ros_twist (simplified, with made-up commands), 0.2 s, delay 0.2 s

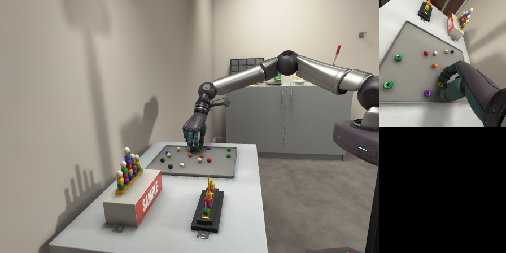R 628 -180 22, 0 0 -100, 59 81 0, 18, tips 15 30 124, 24 63 125, 6 64 125, -10 40 66, -21 40 59. Base. Camera 691 768 365, -3 -96 -26, -100 5 -5

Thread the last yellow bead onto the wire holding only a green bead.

twist: {linear: {x: 0.000, y: 0.000, z: 0.000}, angular: {x: 0.00, y: 0.00, z: 0.00}}
gripper: {position: 0.009}
thumb: {thumb_x: 0.000, thumb_y: 0.027, thumb_z: -0.001}
index: {index_x: 0.000, index_y: -0.025, index_z: 0.000}
middle: {middle_x: 0.000, middle_y: -0.025, middle_z: 0.000}
ring: {ring_x: 0.000, ring_y: 0.000, ring_z: 0.000}
little: {little_x: 0.000, little_y: 0.000, little_z: 0.000}
cmd_vel: {linear: {x: 0.000, y: 0.000}, angular: {z: 0.00}}
